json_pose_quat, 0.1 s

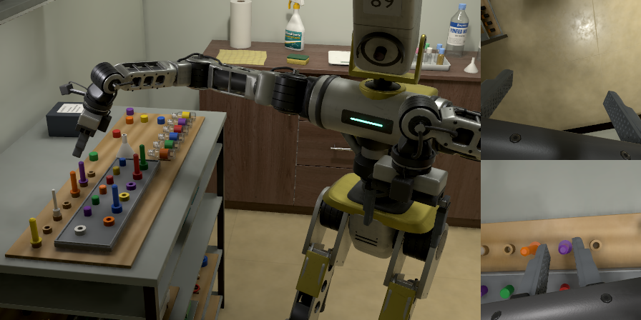R 364 -655 986, 24 -35 -91, -81 -58 0, 28. L 362 179 1061, 0 0 -100, 0 100 0, 110. Base. Camera 1214 410 1607, -74 -50 -45, -56 83 1
{"right": {"position": [0.364, -0.655, 0.986], "rotation": [0.101, 0.868, -0.446, 0.192], "gripper": 0.028}, "left": {"position": [0.362, 0.179, 1.061], "rotation": [0.000, 0.000, 1.000, 0.000], "gripper": 0.110}, "base": [0.000, 0.000, 0.000]}

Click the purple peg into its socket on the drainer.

{"right": {"position": [0.366, -0.656, 0.978], "rotation": [0.099, 0.870, -0.445, 0.191]}}
